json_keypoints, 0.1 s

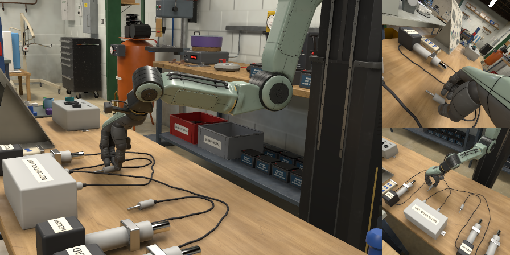R 558 -185 28, 6 0 -100, 10 -99 0, 23, tips 20 35 149, 31 77 150, 8 77 150, -13 49 80. Base. Camera 927 903 397, -47 -85 -23, -88 48 3
{"arm": {"points": [550.6, -185.4, 148.0, 555.8, -163.7, 28.2, 560.1, -206.1, 28.3], "thumb": [19.7, 35.4, 148.8], "index": [30.7, 77.3, 150.2], "middle": [8.1, 77.1, 150.0], "ring": [-13.3, 48.6, 79.7]}, "base": [0.0, 0.0, 0.000]}

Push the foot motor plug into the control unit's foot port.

{"arm": {"points": [557.4, -185.3, 139.1, 558.9, -168.9, 19.1, 562.1, -200.5, 19.1], "thumb": [19.7, 41.2, 148.8], "index": [30.7, 71.5, 150.2], "middle": [8.1, 72.4, 150.0], "ring": [-13.3, 48.6, 80.2]}}
